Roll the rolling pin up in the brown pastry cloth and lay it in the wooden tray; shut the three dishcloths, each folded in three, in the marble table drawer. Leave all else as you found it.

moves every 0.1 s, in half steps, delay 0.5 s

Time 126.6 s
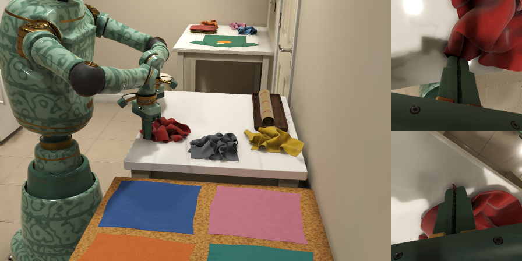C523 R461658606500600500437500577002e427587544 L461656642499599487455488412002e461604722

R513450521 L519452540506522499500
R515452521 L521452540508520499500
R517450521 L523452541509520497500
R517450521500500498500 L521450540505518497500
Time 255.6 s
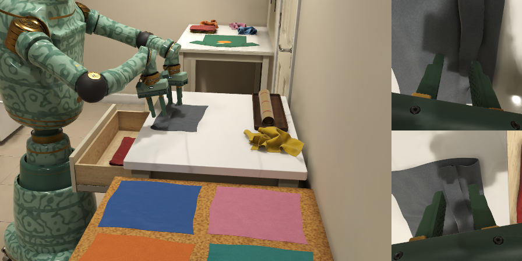C523 R469651638520598498403520512031e423604577 L481653677508600495411510545032e448603746

R492506501501502506500 L482500533502486502500
R496504501501502504497 L488502524500490502500
hold
R498498500500500500500 L497500504
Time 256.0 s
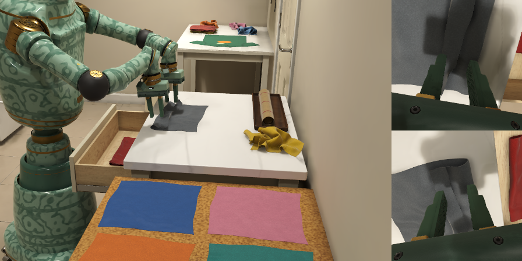C523 R467652639511599498402511514028e424603578 L477653686507600497404507528027e447602755

R498498500 L498498500
hold
hold
hold
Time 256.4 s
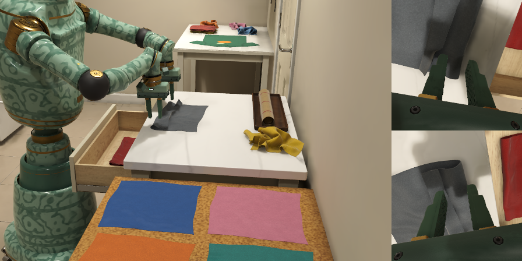C523 R466653639506600499402506517025e424603579 L474653693506600499402506517024e444602762

hold
R496504499 L500504500
R492510501498502498500 L500508500500502498500
R492516501499504496500 L498514500501504496500
R492518501499504496500 L498518500501504494500
R496518499499502496500 L498518502
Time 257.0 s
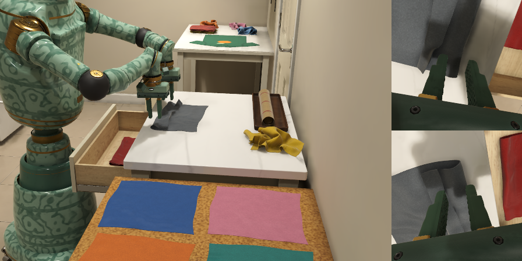C523 R465653639506600499402506517025e424603579 L473653693506600499402506517024e444602762

R498518500 L498516500499500496500
R498514500500500498500 L500512500
R500510500 L500510500
R500504500500500498500
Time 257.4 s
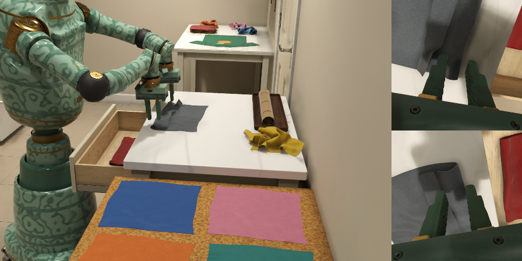C523 R464655639507600499402507518025e423605578 L473655693507600499402507518024e444603762

hold
hold
hold
R500502500 L498502502
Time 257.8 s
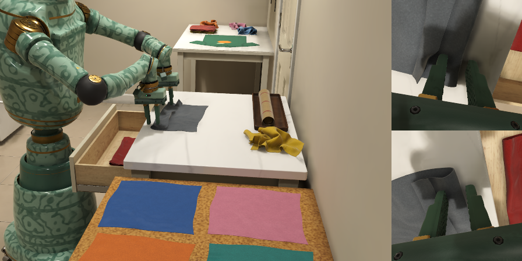C523 R464659639509600498402509519025e422607578 L473659693510600498402510519024e442606762

L500504502
R498502502 L500504500
R498502500
hold
hold
